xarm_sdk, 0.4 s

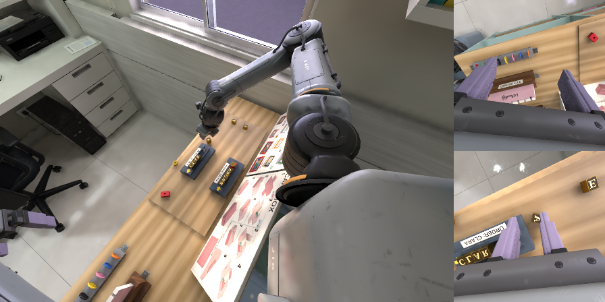R 342 -539 93, 27 -19 -94, -58 -81 0, 32. L 640 -34 330, 0 -6 -100, -74 -67 4, 94. Base. Head -81 60. Camera 170 -66 795, 7 -49 -87, -99 -15 0
right.set_servo_cartesian([341.6, -539.0, 93.4, 180.0, -19.6, -35.5])
right.set_gripper_position(291)
left.set_servo_cartesian([640.4, -34.1, 330.1, 177.7, -2.4, -47.5])
left.set_gripper_position(850)
base.move(0.0, 0.0, 0.0)
head.move(-81.5, 60.2)

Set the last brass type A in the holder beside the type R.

right.set_servo_cartesian([338.2, -554.0, 70.4, 179.8, -19.6, -52.6])
left.set_servo_cartesian([640.4, -34.2, 330.1, 177.6, -2.4, -47.5])
